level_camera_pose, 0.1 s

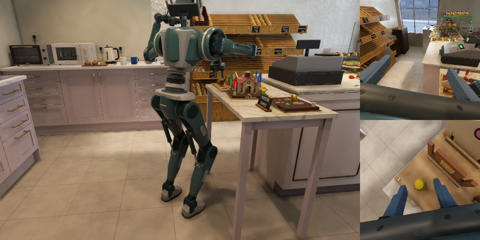R 311 291 1858, 21 88 43, 90 0 -44, 52. L 32 -127 1986, 94 12 33, 30 24 -92, 110. Base. Camera 1226, 0 34 94, 100 1 0
R578573715521588543590500456052 L508468747594512533530524408110 B500500500

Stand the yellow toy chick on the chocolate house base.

R578578716521587544590500457052
